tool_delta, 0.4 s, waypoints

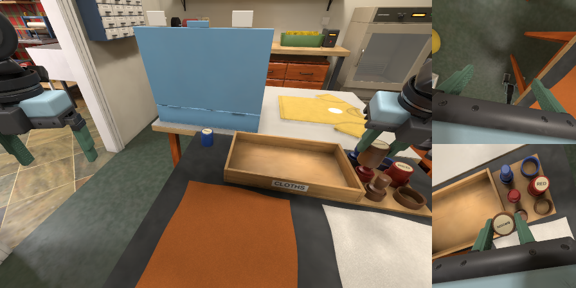R 331 226 299, 13 94 32, 93 0 -37, 38. L -303 224 271, 0 100 0, 100 0 9, 110. Base. Camera 1177, 0 59 81, 100 0 0

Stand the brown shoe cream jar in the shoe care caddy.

R503610510499499504490 L500500500 B500500500
